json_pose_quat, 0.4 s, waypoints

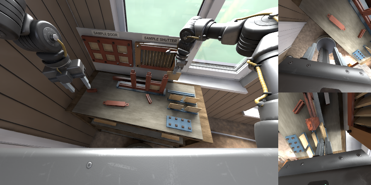R 638 -258 246, 1 2 -100, 98 -20 0, 5. L 379 259 389, 0 0 -100, 29 -96 0, 56. Base. Head 0 54. Camera 123 0 708, 58 0 -81, 0 -100 0
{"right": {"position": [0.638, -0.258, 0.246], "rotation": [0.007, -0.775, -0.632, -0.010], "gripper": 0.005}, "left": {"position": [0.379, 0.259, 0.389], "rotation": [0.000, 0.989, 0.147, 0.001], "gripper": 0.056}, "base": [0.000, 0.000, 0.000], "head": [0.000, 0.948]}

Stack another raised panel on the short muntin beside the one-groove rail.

{"right": {"position": [0.633, -0.147, 0.338], "rotation": [0.000, -0.778, -0.628, -0.001], "gripper": 0.000}, "left": {"position": [0.379, 0.260, 0.389]}, "head": [0.001, 0.948]}
